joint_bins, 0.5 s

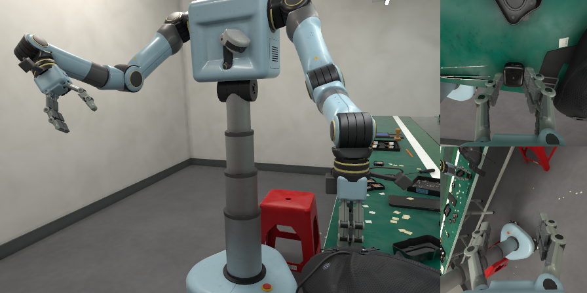R joints 50 10 60 47 -106 157, 616 -184 288, 4 63 -78, 53 -67 -52, 76. L joints 34 20 44 17 -80 -97, 519 449 26, -1 1 -100, 99 13 -1, 36. Torso joints 538. Camera 1142 469 354, -88 -43 -20, -43 90 -5

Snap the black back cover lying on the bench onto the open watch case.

128 128 128 128 128 128 186 131 127 119 127 133 126 66 128
